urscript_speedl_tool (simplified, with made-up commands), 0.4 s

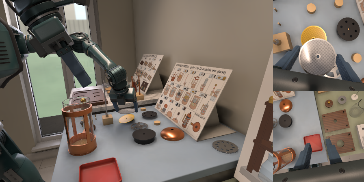R -116 59 371, 42 90 13, 30 0 -96, 34. L -64 286 797, 10 88 46, 98 -1 -20, 85. Base. Camera 367, -1 24 97, 100 6 0

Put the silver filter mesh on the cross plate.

right: speedl(in_tool([0.000, 0.000, 0.000, 0.00, 0.00, 0.00]), a=5)
right: rq_move(175)
left: speedl(in_tool([-0.146, 0.043, 0.012, -0.29, 0.11, 0.58]), a=5)
left: rq_move(64)
set_base([0.000, 0.000, 0.000])
